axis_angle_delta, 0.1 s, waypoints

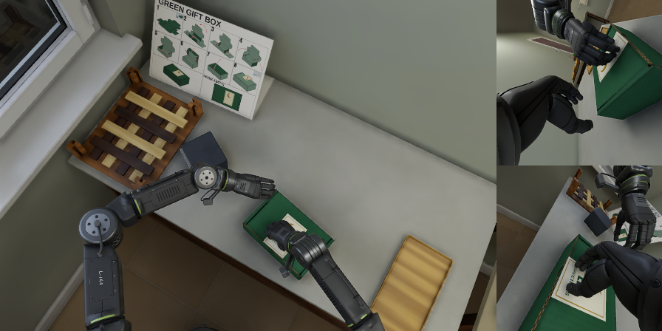R 532 43 86, -1 -2 -100, 33 94 -3, 32, tips 13 17 105, 17 61 105, 4 62 105, -11 63 102, -23 64 92. L 637 152 131, 53 -28 -80, 1 95 -32, 40, tips 12 -13 104, 17 -66 106, 3 -66 105, -10 -66 102, -23 -68 92. Base. Camera 263 -15 1316, 33 19 -93, 50 -87 0

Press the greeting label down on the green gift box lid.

right position: 0.0 -0.1 -0.5; rotation: -0.60 0.28 -0.75 1.1; gripper: 3.5; thumb: 0.0 0.1 0.0; index: 0.0 0.8 0.1; middle: 0.0 0.0 0.0; little: 0.0 0.0 0.0
left position: 4.4 -5.1 -0.9; rotation: 0.69 0.46 -0.56 14.2; gripper: 4.1; index: 0.0 0.0 0.0; middle: 0.0 -0.1 0.0; ring: 0.0 0.0 0.0; little: 0.0 0.0 0.0
base: 0.0 0.0 0.0
